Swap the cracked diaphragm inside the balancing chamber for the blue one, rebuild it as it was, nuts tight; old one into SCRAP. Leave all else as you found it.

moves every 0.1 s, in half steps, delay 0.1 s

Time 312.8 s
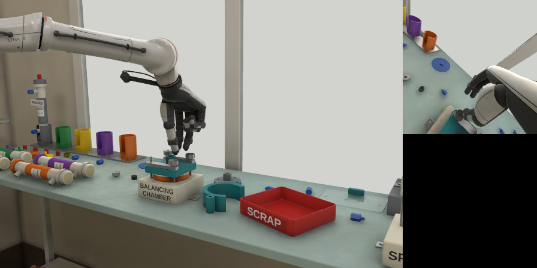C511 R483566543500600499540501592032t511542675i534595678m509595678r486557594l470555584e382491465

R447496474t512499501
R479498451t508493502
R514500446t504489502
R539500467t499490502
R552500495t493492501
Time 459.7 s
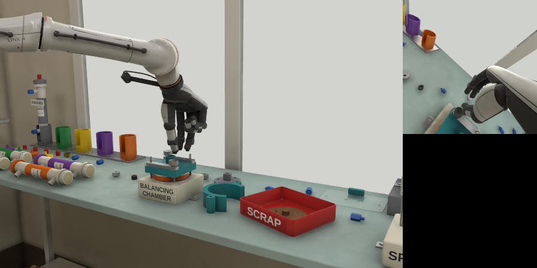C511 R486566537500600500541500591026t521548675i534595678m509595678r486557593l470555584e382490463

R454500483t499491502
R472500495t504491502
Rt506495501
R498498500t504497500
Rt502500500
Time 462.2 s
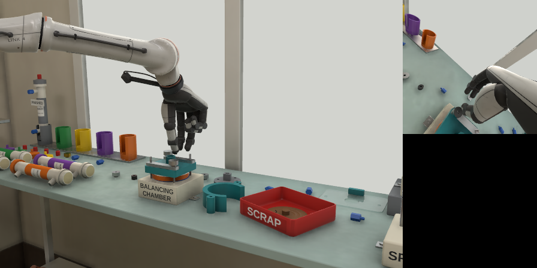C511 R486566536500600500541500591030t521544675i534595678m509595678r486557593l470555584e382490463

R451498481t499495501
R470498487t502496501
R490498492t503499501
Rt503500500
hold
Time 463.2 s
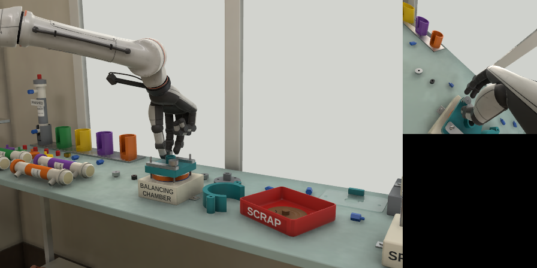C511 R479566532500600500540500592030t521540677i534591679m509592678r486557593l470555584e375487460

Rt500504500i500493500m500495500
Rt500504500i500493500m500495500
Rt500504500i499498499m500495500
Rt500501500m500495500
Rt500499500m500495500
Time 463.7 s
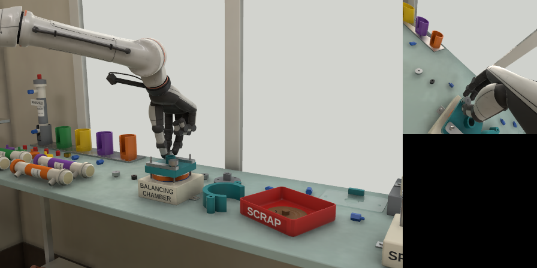C511 R479566532500600500540500592018t521545677i534585679m508585678r486557593l470555584e375487460

Rt500503499i500497499m500499499
Rt501515496i499491498m500495497r500501498l501500498
Rt502526492i498486496m500490495r500500496l501501496
Rt503532488i497483494m499486493r500500496
R500496500500516500500t504530489r500500496l501501496
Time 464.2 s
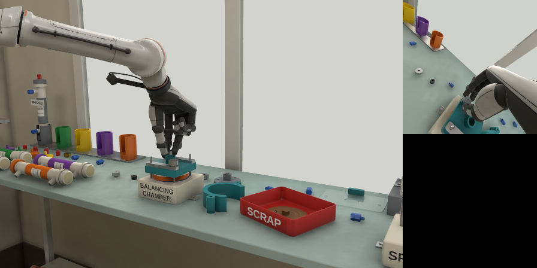C511 R479566532500600500540500592014t521548676i534584678m509583678r486557590l470556581e375487460

R500496500500542500500t504530489m499486493r500500496l501501497
R500496500500556498500r499500496l501501497
R500496500500554498500m500486494r499501496l500501497
R500496498500552498500
R500498498500552498500t507531489r500501496l500501497
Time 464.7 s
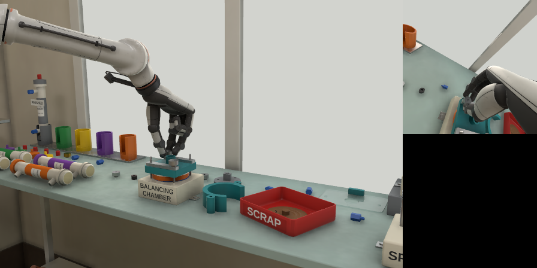C511 R478566532499600500576500565014t519548676i535583678m509583678r486558584l470558576e367485458

R500498500498550500500
R500498500498552500500r500501497l500501497
R500498500500554500500
R498498498500556500500t509531489r499502499
R500498498498560500500
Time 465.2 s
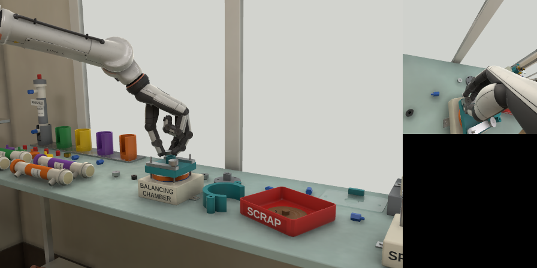C511 R478566532499600501598500522014t517548676i535582678m509584678r486559580l469559573e364485460

R500498498498564500500t511528490i496487495m499486493r500502499
R500498498498566500500t511522493i497490497m499489495r500502499
R500498500498566500500t512525492i497487496m500491496
R500498502498566500500t513529490i496485495m500491496
R502498502498564502500t515532488i496484494m500489495
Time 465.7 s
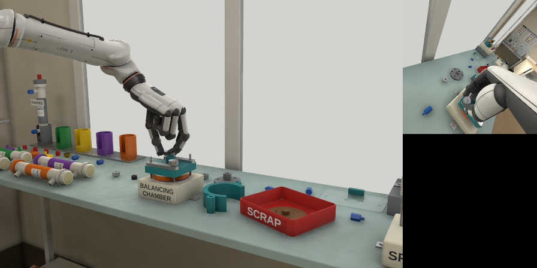C511 R478566532501600501593500462012t515548676i535582678m509581677r486561580l469559572e370487469

R502498500498566502500
R500500498498564502500m499486494
R500500498498548502500t514532488
R500500498500532502500
R498498498500498500500
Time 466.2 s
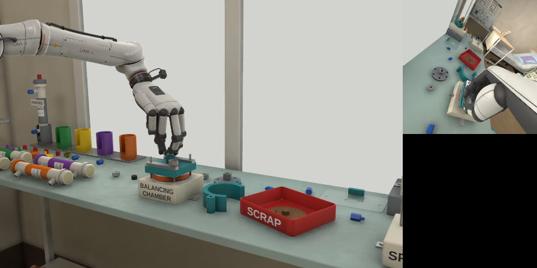C511 R479566532501600500566499424012t517548676i535581678m508583678r486561580l469559572e379494480

R498498498500488500500
Rt515532488
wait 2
Rt513529490i496486495m499487494
Rt506513497i498494498m500494498
Rt499500500i500501500m501500500
Rt500499500m500501500
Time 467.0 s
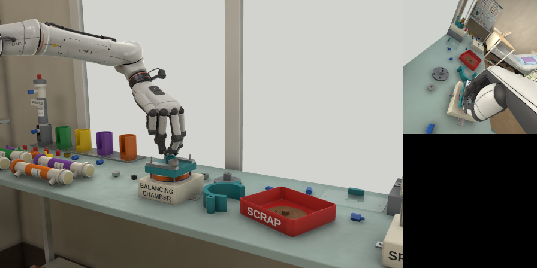C511 R479566532501600500570499428015t518547677i535582678m508583678r486561580l469559572e378493479

Rt501499500i500502500m500502500
Rt501499500i500502500m500502500
Rt501497500i500503500m500504500
Rt502491500i500511500m500509500r500497504l501498505
Rt503492500i499510500m500509500r500497509l500498504
Rt502496500r500497509l501497508
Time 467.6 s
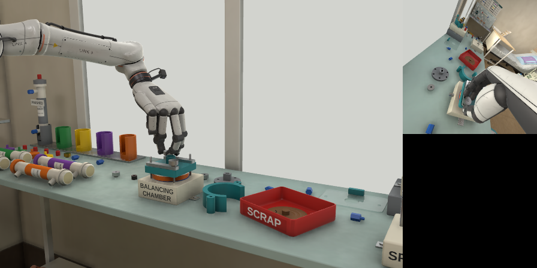C511 R479566532501600500569499428030t519540677i535592678m508591678r486559582l469558575e378493479

Rm501504500r500499503
Ri499500500r500500503l500500504
Rm501503501r500500503l500500503
R490478504500490500500m500503501
R478452513500478500500t501500500r500500503l501500502
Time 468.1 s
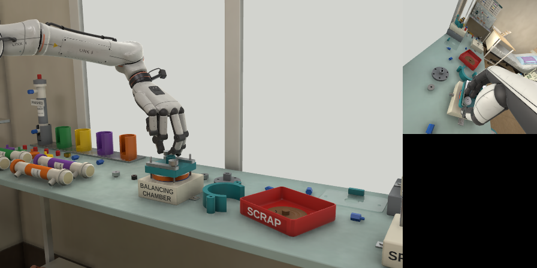C511 R478566532501600500569499428036t521538677i533595678m509595677r486557590l469556582e378493479

R467450519500462500500m499500500l501500502
R463474523500448500500m500498500r500500502
R459492525500442500500
R453496529502440498500
R447498533502438498500
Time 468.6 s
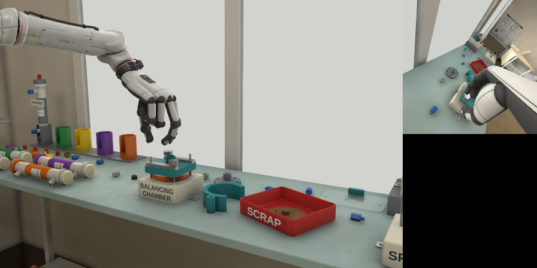C511 R471558538501600499591499459036t521538677i533595678m509595678r486557594l470556585e368487470

R445498534502440500500
R445498534502440500500
R445498536502438500500
R445498536502440500500
R445498536502440502500
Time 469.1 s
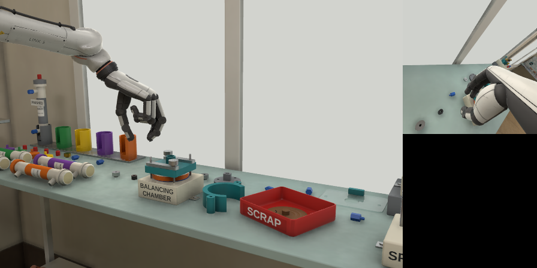C511 R456558547501600500599499515036t521538677i533595678m509595678r486557594l470556585e357484458

R447502535502440502500
R451508531502440500500
R457514527502440502500
R465520523504442502500
R474528517504444502500
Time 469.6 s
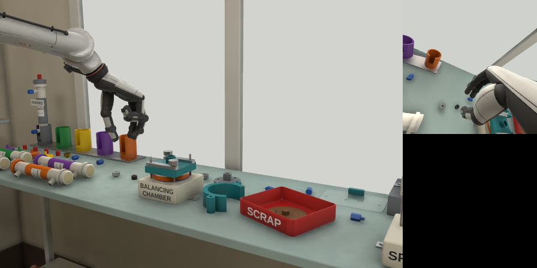C511 R443560556501600499575500566036t522538677i533595678m509595678r486557594l470556585e353483454

R480534513502446502500
R486538512502446502500
R492544506502448502500
R496550502502448502500
R498558502502444502500
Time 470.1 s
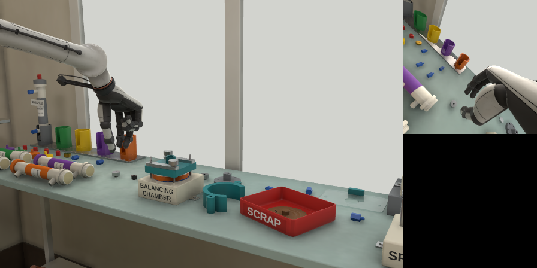C511 R437570560501600500528500596036t522538677i533595678m509595678r486557594l470556585e360484459

R500558502502446502500
R500538500500466504500
R500514498
hold
R500500498502500500500
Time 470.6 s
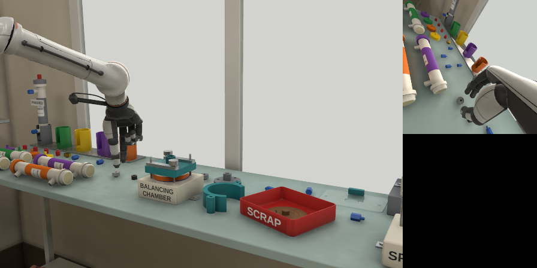C511 R437580561500600500497500600036t522538677i533595678m509595678r486557594l470556585e367486464

hold
hold
R494508502
R490516506
R488522508498500500500
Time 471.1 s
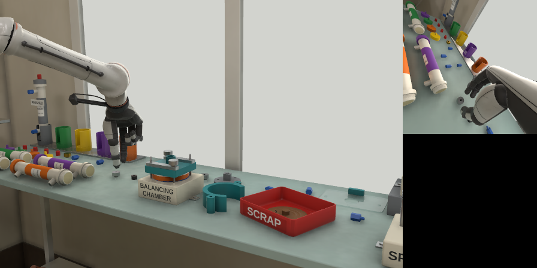C511 R437581561500600501497499600036t522538677i533595678m509595678r486557594l470556585e367486464

R490520508
R492520504
R496520500
R498522498
R500520500
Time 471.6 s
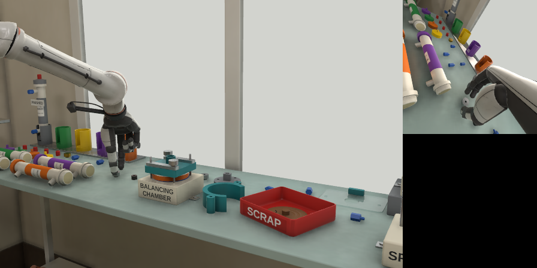C511 R435588563500600500497500600036t522538677i533595678m509595678r486557594l470556585e369487466

R500512500
hold
hold
Rt500505500i500494500m500494500
hold
Rt500505500i500494500m500494500
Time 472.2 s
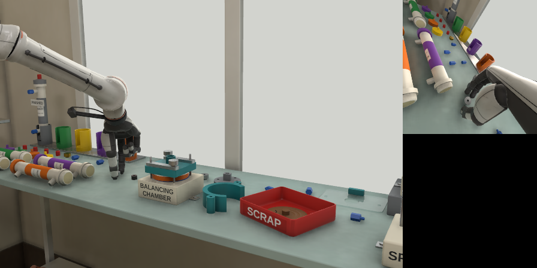C511 R435590563500600500497500600031t522540677i533592678m509592678r486557594l470556585e369487466

Rt500505500i500494500m500494500
Rt500505500i500494500m500494500
Rt500505500i500494500m500494500
Rt500501499i500494499m500499499
Rt500504499i500498499m500498499
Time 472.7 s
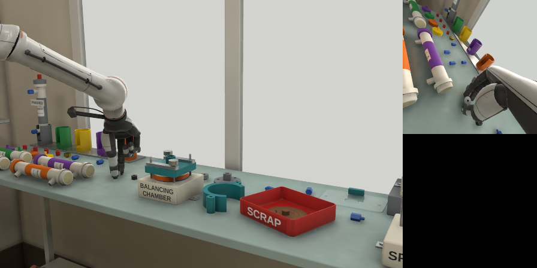C511 R435590563500600500497500600019t522544677i534584679m509584679r486557594l470556585e369487466

Rt500508498i499497499m499497498r500500498l500500498
Rt501511497m499495498r500500496l501500496
R500494498t501509498i499497499m500496499r500500496
R500484498i499496498r500500496l501501496
R500456498500496500500i499495498r500500496l501501496
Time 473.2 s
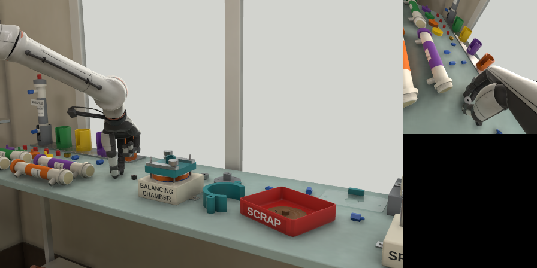C511 R435589563500600500497500600016t521546676i534584679m509583678r486557590l470556581e369487466

R500420500500490500500r500500496
R500396498500486500500t501508498r500501496l500501497
R502392494500484500500t501509498i499495499m499496498r500501496l500501497
R515404476500484502500t501511497i499494498m499495497r500501496l500501497
R533430451500482502500m500495498r499501497l500501497
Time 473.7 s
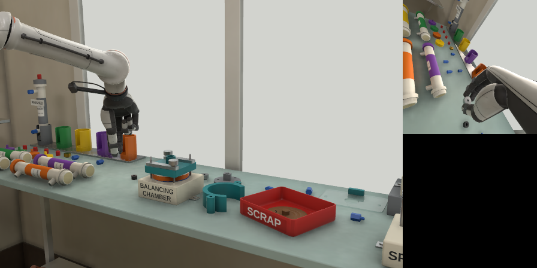C511 R435567562501600500486500599016t521546677i534584678m509583678r486558583l470558576e367486463

R550460427498482502500r499501497
R560486416498484502500r499502498l500501498
R563498412498484502500
R565502410498484502500
R563502412498486500500r500502499
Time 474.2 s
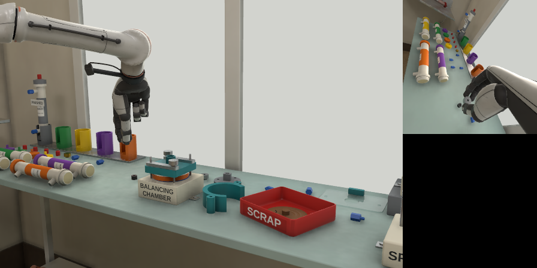C511 R450559542500600501470499595015t521546676i534583678m509583678r486560580l469559572e375487462

R563504412498486500500
R563502410498484500500
R561502412496484502500
R548502431496488502500
R525502463
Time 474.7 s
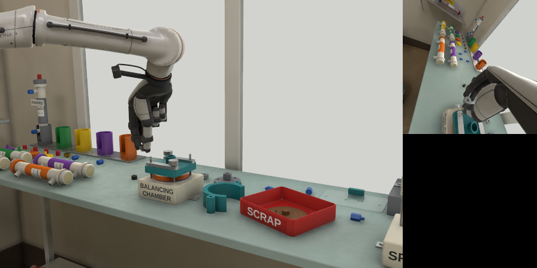C511 R466560518500600501457499590015t521546676i534583678m509583678r486561579l469559572e387492460

hold
hold
hold
hold
R500502500
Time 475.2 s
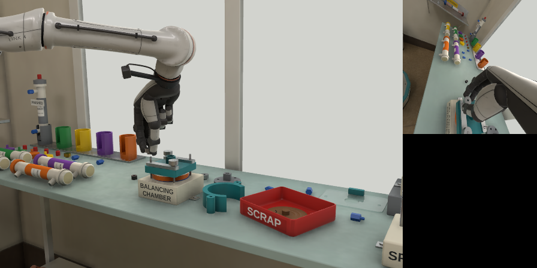C511 R468560516499600500456500590015t521546676i534583678m509583678r486561579l469559572e388492460

R500506500t502510497
R498508500
R498506500
R498506500
R498508500
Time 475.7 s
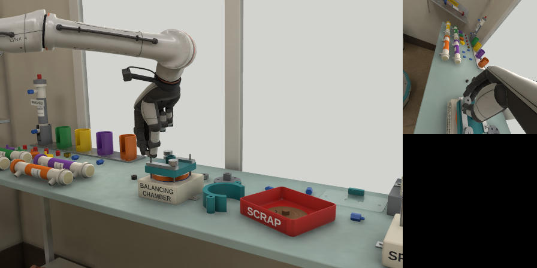C511 R468562516499600500456500590015t522546676i534583678m509583678r486561579l469559572e388493460

R498498500
hold
hold
hold
hold
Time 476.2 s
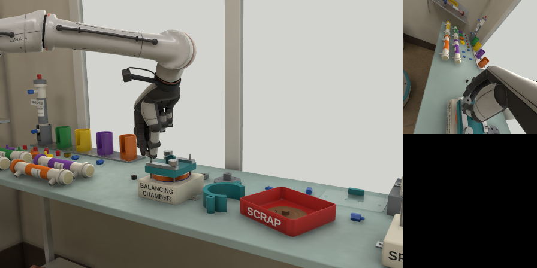C511 R468562516499600500456500590015t522546676i534583678m509583678r486561579l469559572e388493460

hold
Rt502512497i499493498
R500496500t502515496i498492497m499494497
R500494502i498491497
hold
R494496500
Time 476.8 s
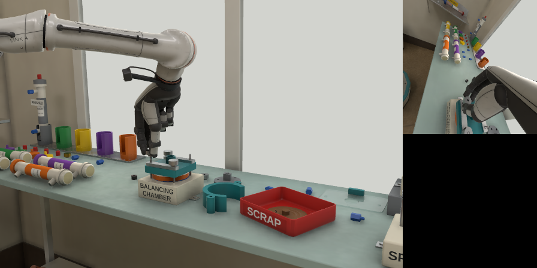C511 R468562516499600500456500590015t522546676i534583678m508582677r486561579l469559572e389493460

R494498496
hold
R500498496
R502498496
R502498498
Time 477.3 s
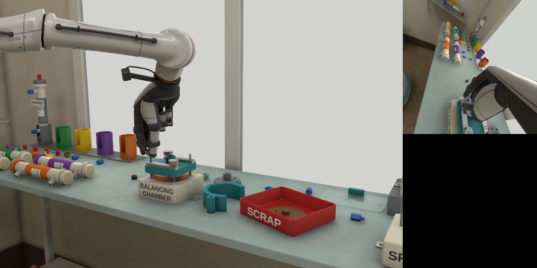C511 R468562516500600500456500590015t522546676i534583678m508582677r486561579l469559572e388492460

R502498502
R498498504
hold
R496498500
R496498498
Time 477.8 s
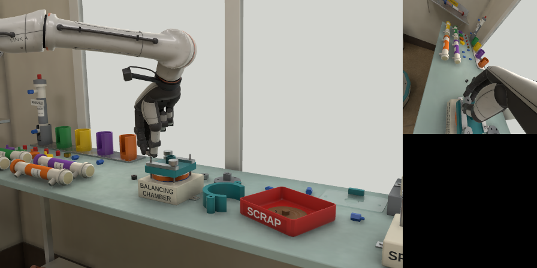C511 R468562516499600500456500590015t522546676i534583678m508582677r486561579l469559572e389493460

R498502498
R498504498
R498506500
R498506500
R498508498
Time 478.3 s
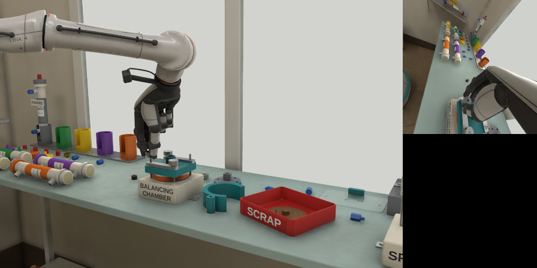C511 R468563516500600500456500590015t522546676i534583678m508582677r486561579l469559572e388493460

R498506498
hold
R498500500
hold
hold
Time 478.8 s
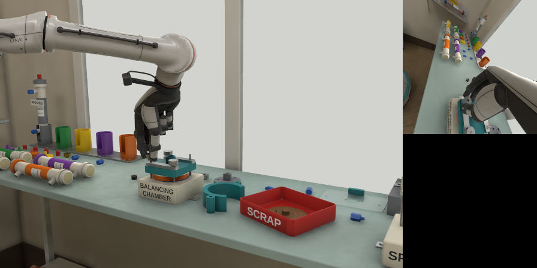C511 R468564516499600500456500590015t521546676i534583678m508582677r486561579l469559572e389493460

Rt502512497i499493498m500496499
Rt501505499i499497499m500498499
Rt500499500i500501500m500501500
Rt500499500i500501500
Rt500498500i500502500m500502500
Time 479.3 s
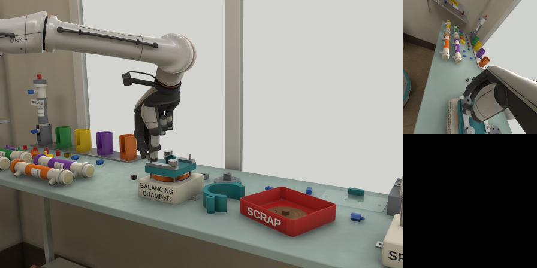C511 R468564516499600500456500590018t521545677i534585678m508584678r486561579l469559572e388493460

Rt500498500i500502500m500502500
Rt500495500i500506500m500506500r500499501l500499501
Rt500493500i500509500m500511500r500498506l500498505
Rt500496500m500509500r500498505
Rt500498500r500498509l501498508
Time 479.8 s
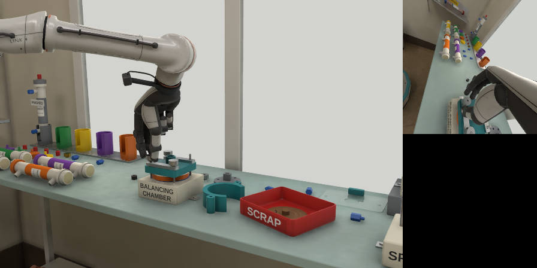C511 R468564516499600500456500590033t521538677i534593678m508593678r486559583l469557575e388493460

Rl501500505
Rr500499507l500501504
R498500500m501500500r500500503l501500502
R496502506500500498500r500500503
R490504514l501499501
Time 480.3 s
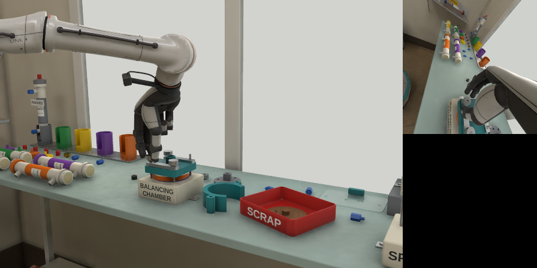C511 R468565517500600500456500590036t521538677i534595678m509595678r486557593l470556583e388493460

R472502515l500499502
R454502513
R457498529
R477498549t502507499
R511498550t499509499
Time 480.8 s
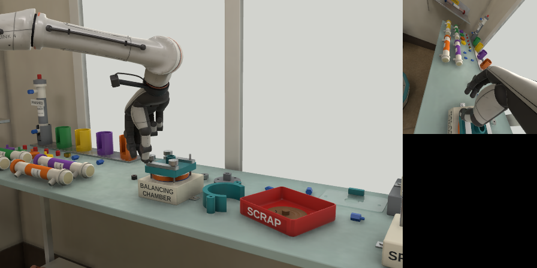C511 R460565523500600499457501590040t526533677i534595678m509595678r486557594l469555585e383490461

R539498535t495508499
R552498503t491503499
R545502471t493498500
R517500450t497496500
R488500446t499493501
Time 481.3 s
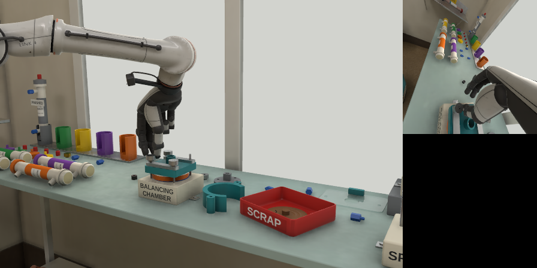C511 R470566523500600500456500590030t517544675i534595678m509595678r486557594l469555585e391494463

R459498467t503493501
R446498496t506496501
R453498529t507501501
R475498549t506506500
R509498550t502510499
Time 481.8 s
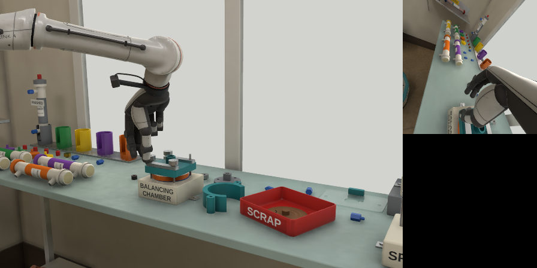C511 R460565523500600500457500590043t526531678i534595678m509595678r486557594l469555585e383490461

R539498537t497509499
R552500505t490509498
R547502471t487500500
R519502451t492495500
R490500446t496491502
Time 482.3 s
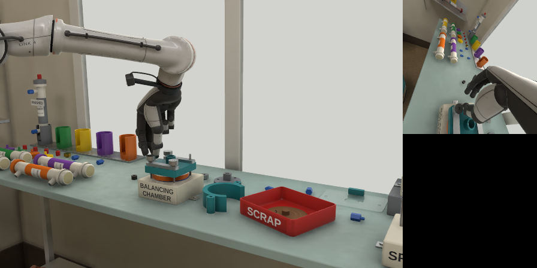C511 R469566523500600500456500590028t517546675i534595678m509595678r486557594l469555585e390494463

R461498465t501491502
R444498492t506494502
R453498527t508499501
R477498549t508506499
R511500550t503511498
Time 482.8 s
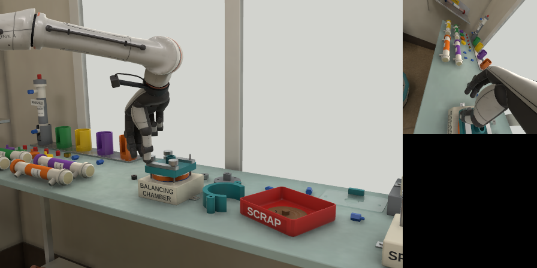C511 R461565523500600500457501590047t526527678i534595678m509595678r486557594l469555585e383490461

R537500539t497514498
R550500505t490513498
R551500479t482512499
R529500455t479500500
R494504444t484488502
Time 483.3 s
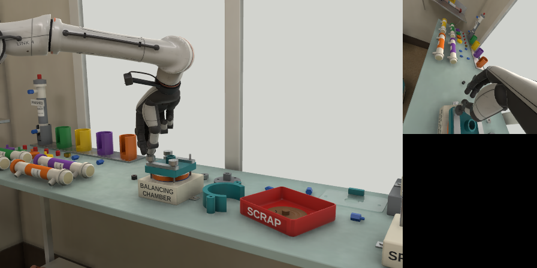C511 R469565524500600500457500590017t521556672i534595678m509595678r486557594l469555585e390494463

R463502461t492482504
R446504486t502476506
R453508519t506479506
R473514543t513486505
R507516546t519496503
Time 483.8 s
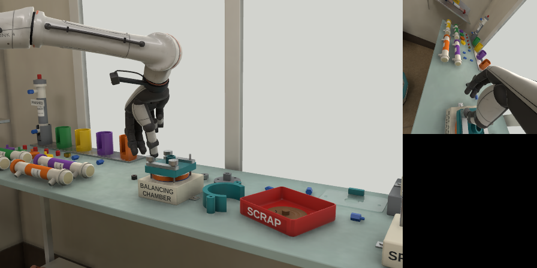C511 R461564524503600500456502590049t502525676i534595678m509595678r486557594l469555585e382490461

R533516533t524506502
R544518505t522514500
R541520475t514518499
R515520454t507518499
R489520448t502512499
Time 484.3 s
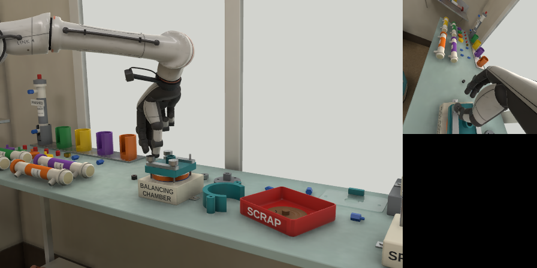C511 R470563522502600498456502590034t528539676i534595678m509595678r486557594l469555585e390494463

R481518463t501504500
Rt502499501
R496518496t501495502
Rt500493502
R498516498t500491503
R500496492t499489503
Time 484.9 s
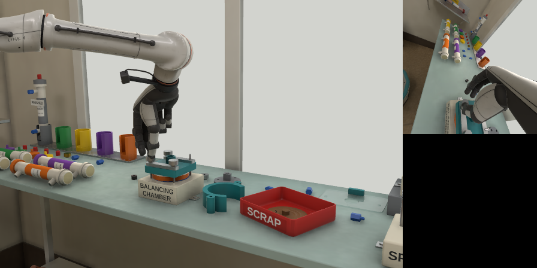C511 R468563518501600499456501590027t525547675i534595678m509595678r486557594l469555585e387492461

R504478486t499487503
R504484488t498493501
R500506494t497500499
R498524498t498503499
R498526500
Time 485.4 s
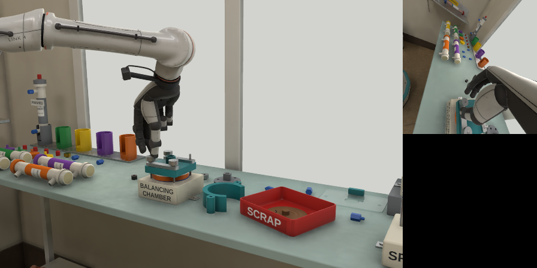C511 R468563516500600500456500590038t522536677i534595678m509595678r486557594l469555585e388493460

R498516500
hold
hold
R494500508
R488500516
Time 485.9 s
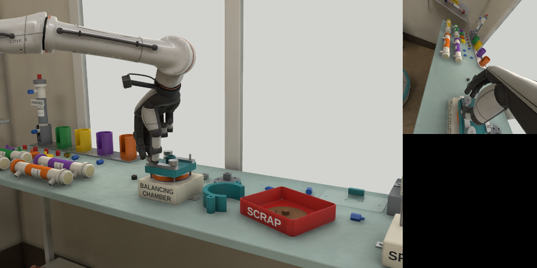C511 R468566517500600500456500590036t522537677i534595678m509595678r486557594l469555585e388493460

R468500515
R454500513
R459498531
R483498550t500507499
R515498548t497508498
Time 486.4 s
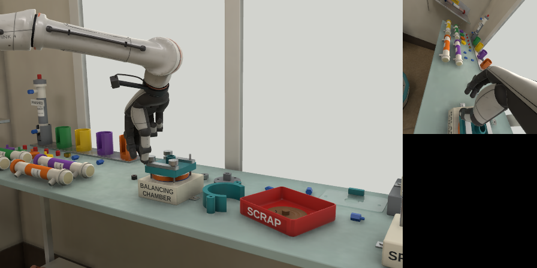C511 R460566524500600499457501590040t527534678i534595678m509595678r486557594l469555585e383490461

R541498533t494507498
R552498499t491501499
R541502469t493497500
R513500450t497496501
R483500450t500494502
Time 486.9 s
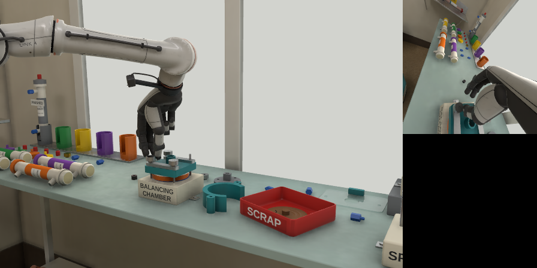C511 R469566522500600500456500590032t516542675i534595678m509595678r486557594l469555585e391494463

R457496471t502495501
R444498498t506498501
R455498531t507502500
R478498553t506507500
R513498552t502510499
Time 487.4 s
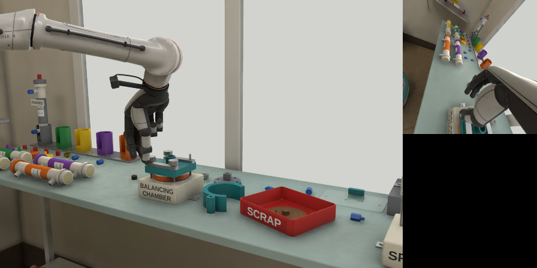C511 R460566523500600500457500590042t526532678i534595678m509595678r486557594l469555585e383490461

R541498535t497509499
R554498502t491505499
R547502469t491499500
R517502448t494494500
R490500446t497490502
